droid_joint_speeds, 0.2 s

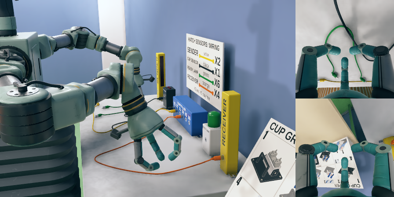R joints 76 78 -76 130 96 -105 56, 436 -412 139, 39 -19 -90, 82 51 25, 34, tips 0 -25 133, 21 12 133, -21 12 132. L joints 99 61 -121 80 -105 80 -72, 506 485 39, 1 2 -100, 41 -91 -1, 23, tips 0 20 132, 17 -10 132, -17 -10 132. Torso joints 397. Base. Camera 253 -1175 530, 18 95 -27, 98 -20 -3

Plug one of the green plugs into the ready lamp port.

[0.00, -0.01, 0.00, -0.01, 0.00, 0.00, 0.00, 0.76, 0.000, 0.000, 0.000, 0.000, 0.000, 0.000, 0.000, 0.000, 0.000, 0.02, 0.18, -0.05, 0.46, -0.13, -0.10, -0.29, 0.79, 0.000, 0.000, 0.000, 0.000, 0.000, 0.000, 0.000, 0.000, 0.000, 0.000, 0.000, 0.000, 0.00]
